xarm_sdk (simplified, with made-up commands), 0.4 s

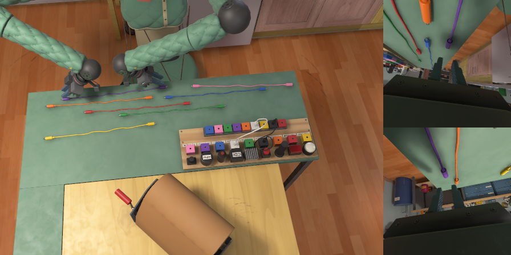R 564 -434 60, 2 -70 -71, 100 2 0, 23. L 544 -7 64, -2 71 -70, -100 -3 0, 23. Base. Camera 1468 -5 1451, -43 7 -90, 11 99 2
right.set_servo_cartesian([564.4, -434.0, 59.6, 179.9, 44.6, 91.3])
right.set_gripper_position(175)
left.set_servo_cartesian([544.2, -6.8, 63.6, -180.0, 45.2, -88.2])
left.set_gripper_position(175)
base.move(0.0, 0.0, 0.0)

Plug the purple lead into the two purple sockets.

right.set_servo_cartesian([565.5, -434.2, 27.9, 179.8, 44.7, 92.6])
right.set_gripper_position(144)
left.set_servo_cartesian([548.1, -6.7, 27.6, -180.0, 45.3, -87.8])
